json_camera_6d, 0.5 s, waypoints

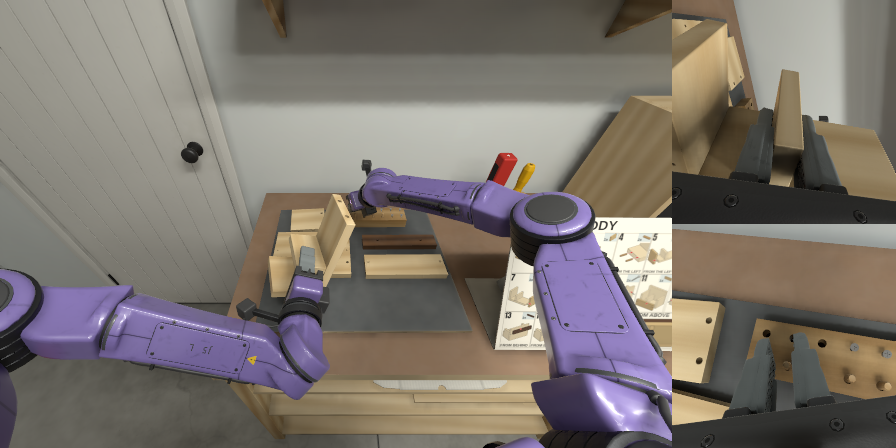R 61 -55 842, -23 15 96, 94 -24 26, 19. L -63 70 545, -4 -58 81, 33 -77 -54, 22. Base. Head -15 43. Camera 614, 0 -73 -68
{"right": {"position": [0.061, -0.055, 0.842], "rotation": [-0.266, -0.960, 0.089, 0.937, -0.236, 0.258], "gripper": 0.019}, "left": {"position": [-0.063, 0.070, 0.545], "rotation": [-0.944, -0.245, -0.220, 0.327, -0.773, -0.543], "gripper": 0.022}, "base": [0.000, 0.000, 0.000], "head": [-0.270, 0.750]}

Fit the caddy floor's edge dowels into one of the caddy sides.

{"right": {"position": [0.061, -0.055, 0.841], "rotation": [-0.267, -0.960, 0.089, 0.937, -0.237, 0.258], "gripper": 0.019}, "left": {"position": [-0.075, 0.134, 0.584], "rotation": [-0.933, 0.244, -0.263, 0.001, -0.731, -0.683], "gripper": 0.000}, "base": [0.000, 0.000, 0.000], "head": [-0.270, 0.750]}
